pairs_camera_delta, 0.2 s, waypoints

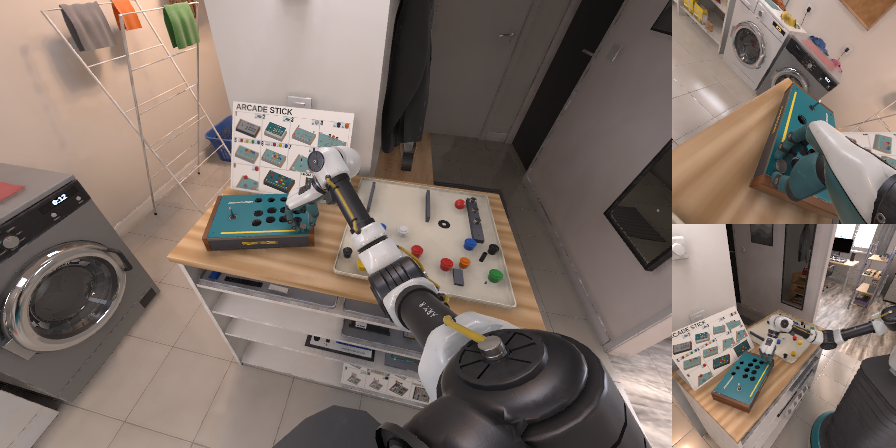R -93 5 771, -1 73 68, -100 -3 2, 17, tips 15 29 124, 24 61 125, 6 62 125, -10 40 66, -21 39 59. Base. Head -38 42. Camera 611, 2 -73 -69

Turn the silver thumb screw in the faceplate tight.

position x=+1 y=+0 z=-1 rotation rx=-0.5 ry=+20.0 rz=+18.9 grip=-9 thumb thumb_x=+1 thumb_y=+10 thumb_z=-2 index index_x=-1 index_y=-3 index_z=-1 middle middle_x=+0 middle_y=-4 middle_z=-2 ring ring_x=+0 ring_y=+0 ring_z=-3 little little_x=+0 little_y=+0 little_z=-2
